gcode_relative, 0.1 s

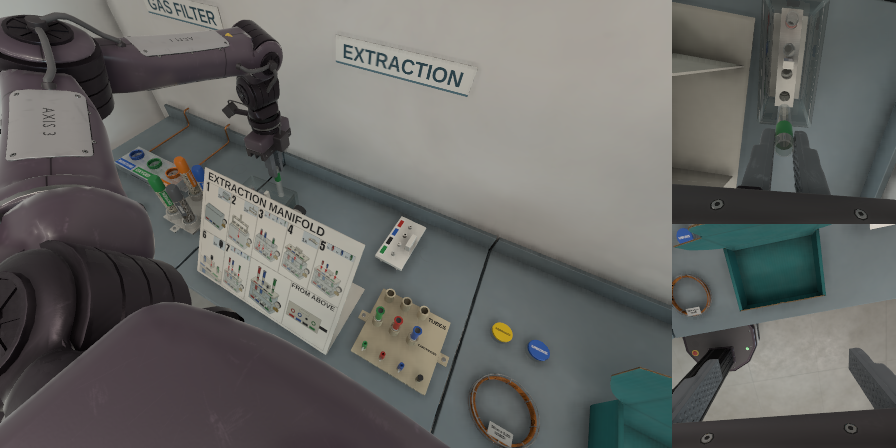R 351 -485 478, 0 0 -100, 0 -100 0, 110. L 484 500 225, 0 0 -100, 99 17 0, 15. Base. Head 36 52. Camera 116 44 726, 50 36 -79, 59 -81 0

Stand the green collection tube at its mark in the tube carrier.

T2 G91 G1 X-0.1 Y0.4 Z-9.2 A0.0 B0.0 C0.0 S10.7
